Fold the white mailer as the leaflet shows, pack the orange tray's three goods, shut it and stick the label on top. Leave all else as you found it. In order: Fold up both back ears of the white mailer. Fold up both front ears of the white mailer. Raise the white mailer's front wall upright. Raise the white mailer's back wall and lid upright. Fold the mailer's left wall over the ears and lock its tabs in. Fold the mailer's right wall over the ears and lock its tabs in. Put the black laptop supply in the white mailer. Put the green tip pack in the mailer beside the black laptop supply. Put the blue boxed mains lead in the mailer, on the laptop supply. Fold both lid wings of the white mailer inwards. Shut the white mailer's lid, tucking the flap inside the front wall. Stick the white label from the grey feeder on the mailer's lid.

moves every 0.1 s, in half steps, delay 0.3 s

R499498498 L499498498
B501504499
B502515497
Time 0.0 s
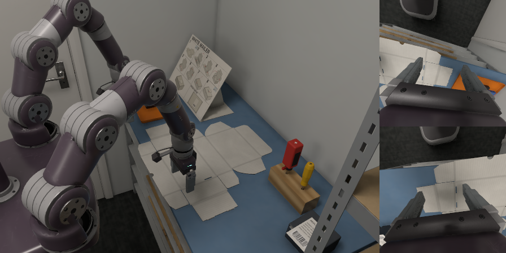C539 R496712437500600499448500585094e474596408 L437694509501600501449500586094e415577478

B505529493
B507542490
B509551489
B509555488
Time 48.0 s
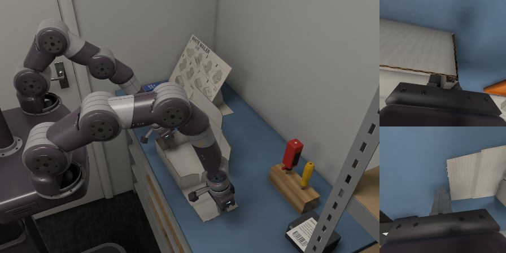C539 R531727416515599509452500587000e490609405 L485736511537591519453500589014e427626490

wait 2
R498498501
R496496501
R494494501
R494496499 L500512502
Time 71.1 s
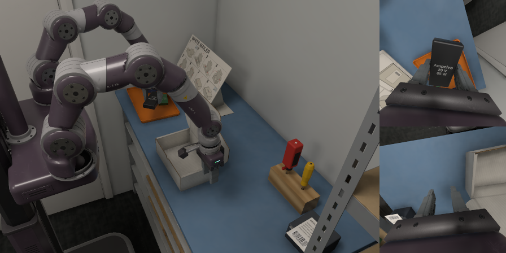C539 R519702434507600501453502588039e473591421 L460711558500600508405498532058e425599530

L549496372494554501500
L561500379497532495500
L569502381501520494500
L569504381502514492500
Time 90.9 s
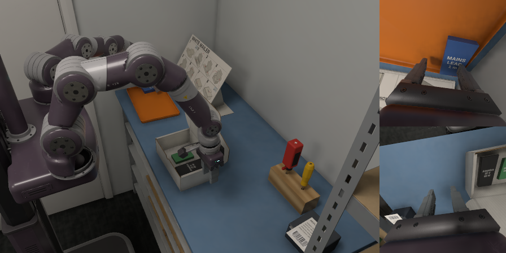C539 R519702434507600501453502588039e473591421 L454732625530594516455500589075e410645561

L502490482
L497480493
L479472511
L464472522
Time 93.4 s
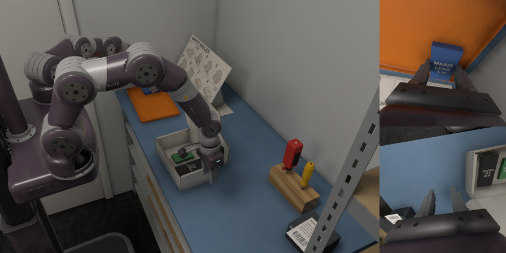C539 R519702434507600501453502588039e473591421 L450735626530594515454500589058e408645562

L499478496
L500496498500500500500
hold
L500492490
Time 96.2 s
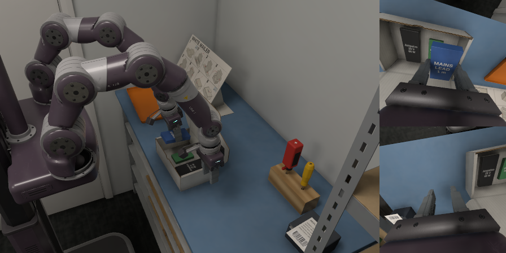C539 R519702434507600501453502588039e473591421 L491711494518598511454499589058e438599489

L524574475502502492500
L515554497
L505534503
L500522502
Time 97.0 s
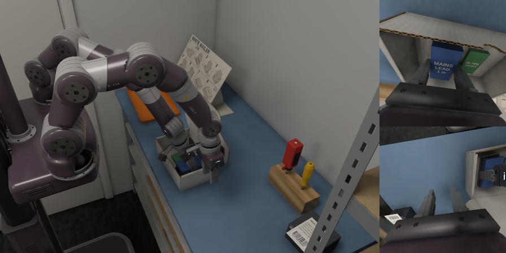C539 R520702434507600501453502588039e473591421 L505730475530594516455500589058e444622476

hold
hold
hold
hold
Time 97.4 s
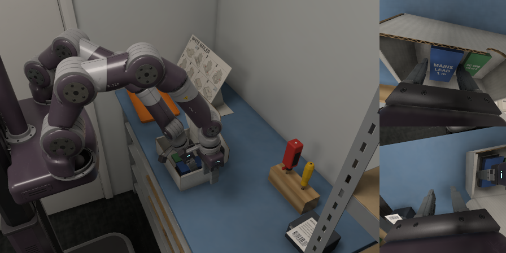C539 R520703434507600501453502588039e473591421 L505731475530594516455500589071e444623476

hold
hold
hold
hold
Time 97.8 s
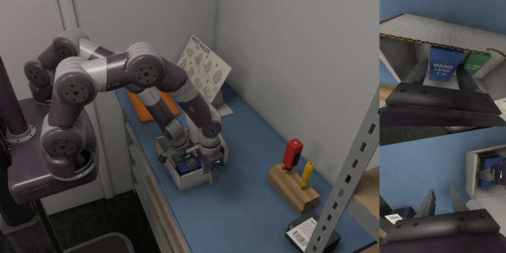C539 R520702434507600501453502588039e473591421 L505731475530594516455499589071e444623476

L495498503
hold
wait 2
L498480501
L494456501498500501500
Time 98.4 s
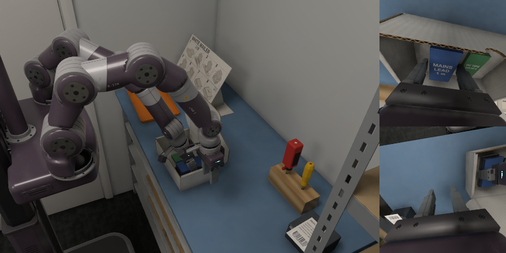C539 R519702434507600501453502588039e473591421 L505731476530594516455499589071e444623476

L482428500489498522500
L466410498480498542495
L449410515477500544500
L435422550482502531495
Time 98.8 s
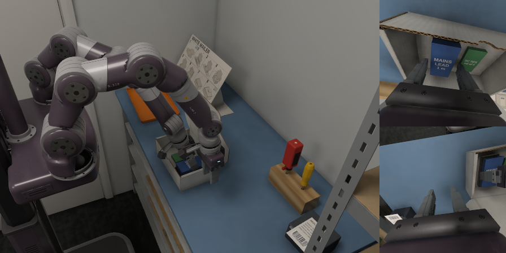C539 R520703434507600501453502588039e473591421 L504725476528595515454500589071e443619476

L425440583490500516500
L421454599496500507494
L424464605500500502500
L426466606502500500495
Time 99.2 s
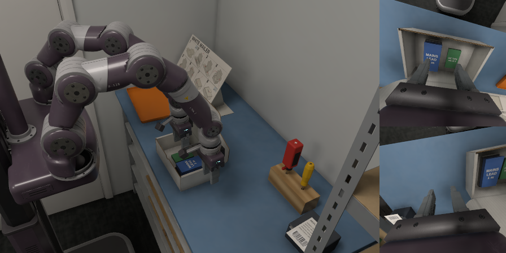C539 R520703434506600501453502588039e473591421 L493707483504600502455500589061e443602484

L426468606502500499500
L424468605502500499495
L423466607
Re502500500 L423466607504500501495e442472548
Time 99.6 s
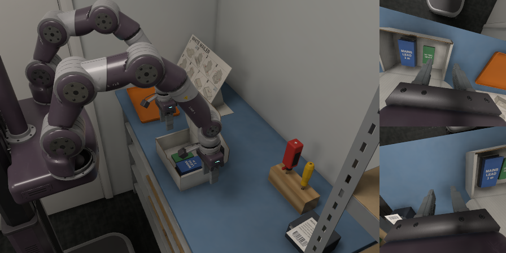C539 R519702434507600501453502588039e473591421 L478700505504600501455501589050e434589497

L426466606504500499500
L426468604502500499500
L445476577
L473488537
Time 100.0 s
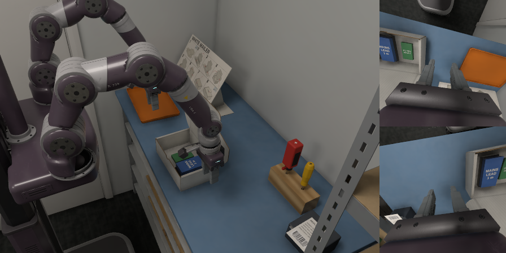C539 R519702434507600501453502588039e473591421 L462693528506600502455501589040e421581509

hold
hold
L499500498502500500500
hold
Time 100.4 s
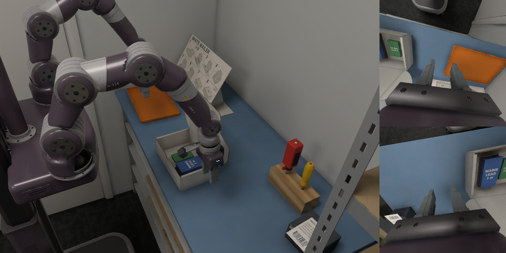C539 R519702434507600501453502588039e473591421 L453689541507600502455501589040e413578515

B500498500
B499489501
B498475503
L502496492 B497465505
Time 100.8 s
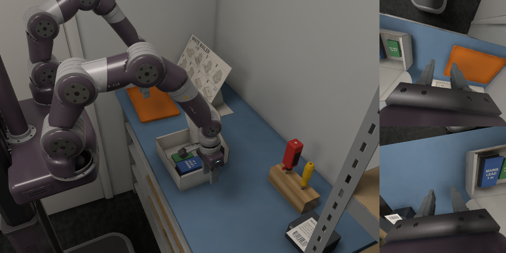C539 R519702434507600501453502588039e473591421 L453689541506600503455500589040e413578515

B497465505
B498476503
hold
hold
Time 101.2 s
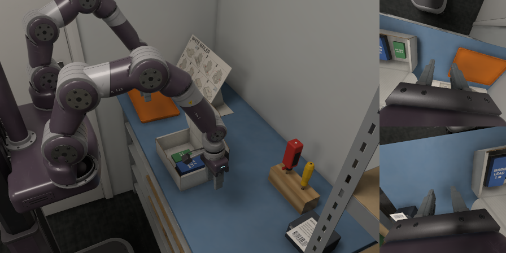C539 R524702425507600501452502588039e477591413 L456689532506600503454500589040e416578507

hold
hold
hold
hold
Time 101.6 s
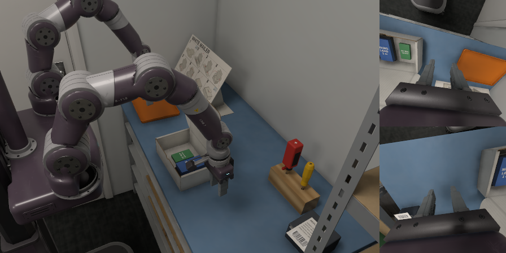C539 R525702422507600501451502587039e479591409 L458689529506600503454500589040e418578502

hold
hold
hold
hold
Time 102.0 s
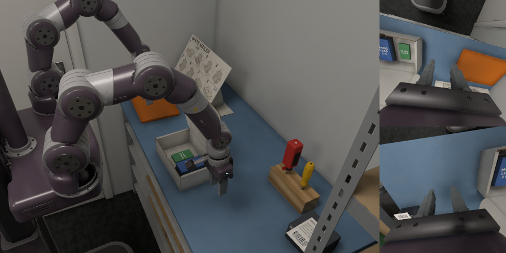C539 R525703421507600502451502587039e479591408 L458689528506600504454500589040e418578501

R495482519503472495503 L519494498503530495500
R493466537506442491500 L540488497505558489503
R491458545507430489500 L546484498505570489500
R491458549507430489500 L545486500505570487500
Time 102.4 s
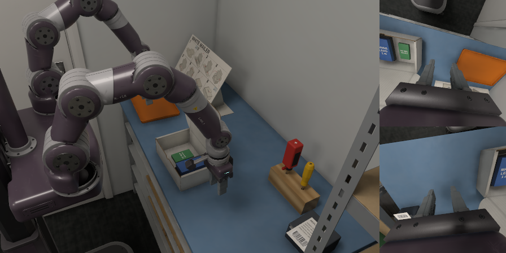C539 R525702422507600502449502586039e479591408 L458689528507600503456500590040e418578501

R490458551507430489500 L546486498505570487500
R491460549507430489500 L548486499505570487500
R495462548507432489503 L549486499505572487500
R500462551509432490500 L551488500505572487500
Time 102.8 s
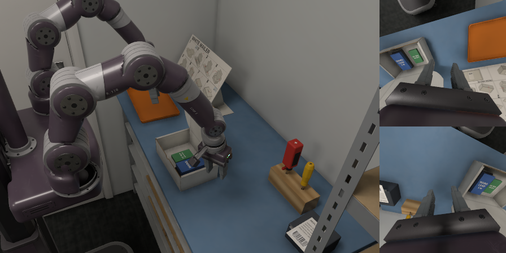C539 R524694432512599512414504551042e474585410 L468686528517599502506497600043e419578501

R508466553509430490500 L557488503505570487503
R520474554507430489500 L563490504505568487500
R534484555507434489500 L570492508505566487500
R543492553506442491500 L571496513505560489500
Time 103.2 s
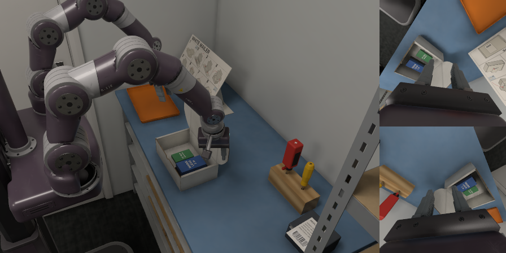C539 R523686443510597523401510502045e470583411 L480684528524597495555491583044e422581503

R534496537506462493500 L549498509502540490500
R517498516505482497500 L524498504501518494500
R503496503502494499500 L504496499501506496500
hold
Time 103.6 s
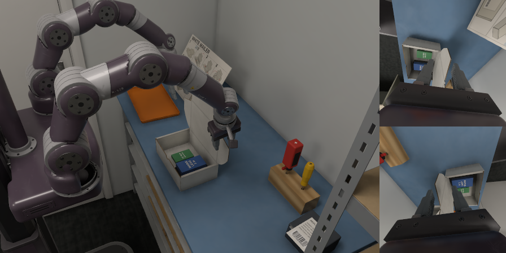C539 R531683455505595530411518458045e475587414 L494683530527595486586483549046e429588507

hold
hold
hold
hold
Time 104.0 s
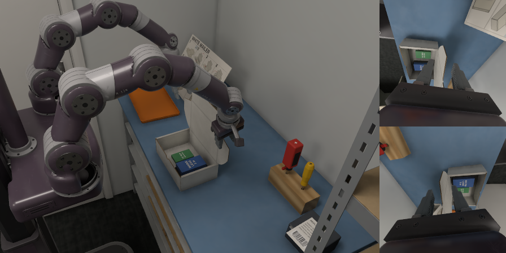C539 R532683456504595532413519454045e477589415 L496683530528595485588481545046e430590508

hold
R497498495 L499496498
R497498495
L499498498
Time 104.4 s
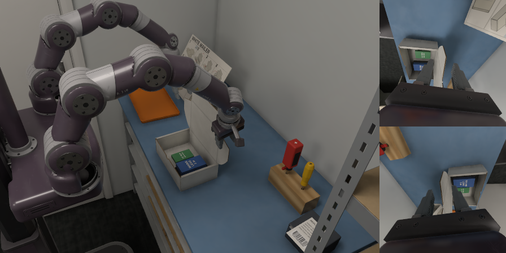C539 R533683456504595531413519454045e477589415 L496683530528595485587481545046e431590508

hold
hold
R498520508496500509495 L505522495496500509496
R500542516492500519500 L511544490492502519500
R502552517489500520496 L512552491489502522496
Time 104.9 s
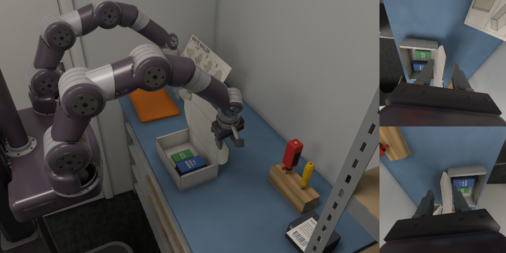C539 R533683456504595532413519454045e477589415 L496683530528595485587481545046e431590508

R499546512490500518500 L508544492490500518500
R495524505496500509496 L499524494495498511496
R492504500500500502500 L495504495
R493496496500500500496 L493494494500500498496
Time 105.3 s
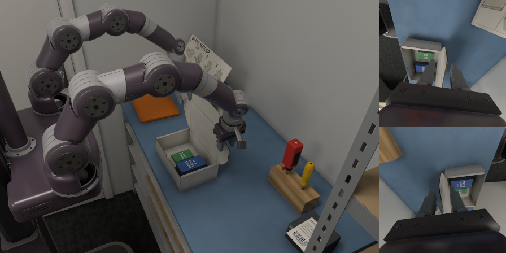C539 R533690458494596526412507454035e483597419 L498690529517596480589493545038e438598510

hold
R500498500500500500496 L500500500500500500496
hold
R500500500500500500496 L500500500500500500496
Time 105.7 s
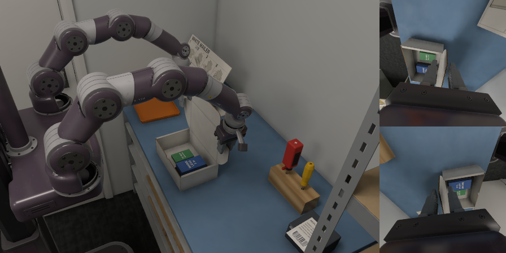C539 R532694459489597524412502453027e485600420 L498693528513597478589499545030e440601511

hold
R497496497500500498496 L496496499500500500496
hold
R496498499500500500496 L498498500500500500496
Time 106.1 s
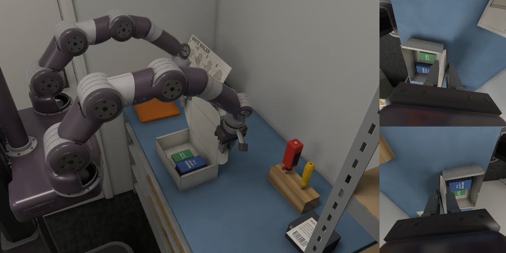C539 R533694459489597524412501453019e485601421 L499694528513597478589499545022e440602511

hold
R498500500500500500497 L498498500500500498496
hold
R498498500500500500497 L497498497500500500497
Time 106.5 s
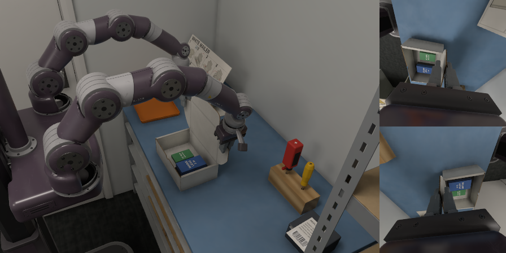C539 R532693459490597524412502453011e485600420 L499693528513597478589499545014e440602511

hold
hold
R496496499500502500500 L499498498500498500500
R492496498500516500500 L493498496500484500497
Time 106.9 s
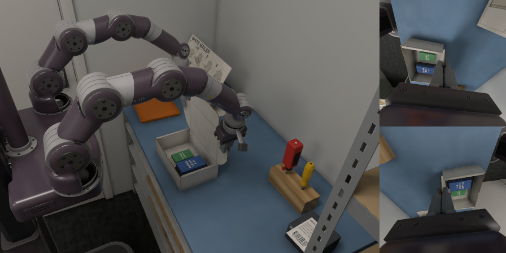C539 R532694459489597524412502453006e485601420 L499693528513597478589498545008e440601511

R487498495502530500505 L487498493500470500500
R481498495502544500500 L484498488500456500500
R477498495502552500500 L483498486500448500500
R476498496502554500500 L483498484500444500500
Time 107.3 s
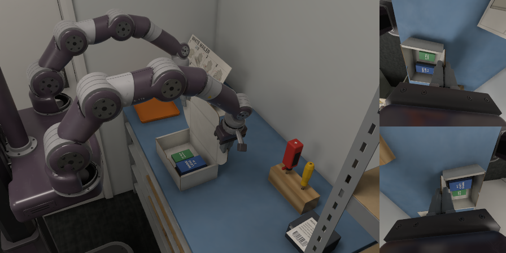C539 R532694459490597524409501458006e485600420 L498693528514597478587499549007e439601511

R475498500502556500500 L486500482500444500500
R475498502501556502500 L488500481500444500500
R476498505501556502500 L489500479500444500500
R478500507500556502500 L493500478498444500500
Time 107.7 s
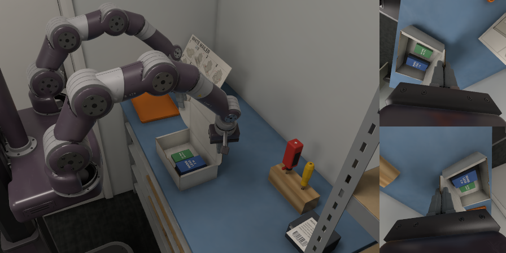C539 R528694458500596527400502492006e480594419 L495694525521596484564499577007e435595508

R479500510500556500505 L495500478498446500500
R481502512500556500500 L497500479501446502500
R483502512500556498500 L497500477503444503500
R483502512500554500500 L499500477500446500500
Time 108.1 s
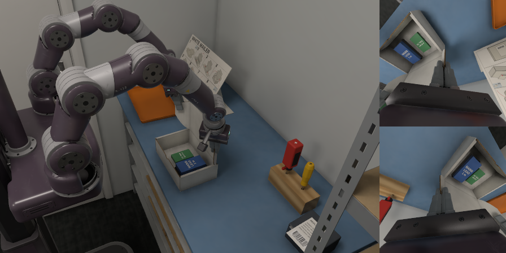C539 R524693458511596525406502534004e474589420 L493694521527596494526499596007e433590503

R484502515502552500500 L503500478499450498500
R484502515507550504500 L503500478493452496500
R484504515513546505505 L504502476489454493500
R483506512516540504500 L501502478488462489500
